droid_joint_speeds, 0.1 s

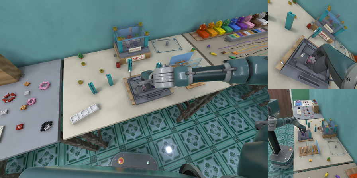R joints 95 43 -116 125 40 -57 80, 471 -38 39, 0 0 -100, 93 36 0, 10, tips 16 30 124, 16 64 126, 7 45 63, -10 43 56, -22 42 51. Torso joints 617. Base. Head 3 57. Camera 123 1 545, 55 3 -84, 6 -100 0

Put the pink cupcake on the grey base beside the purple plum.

[0.01, 0.03, 0.00, 0.01, 0.01, 0.01, -0.02, 0.88, 0.000, 0.000, 0.000, 0.000, 0.000, 0.000, 0.000, 0.000, 0.000, 0.000, 0.000, 0.000, 0.000, 0.000, 0.000, 0.000, 0.000, 0.000, 0.00, 0.00, 0.00]
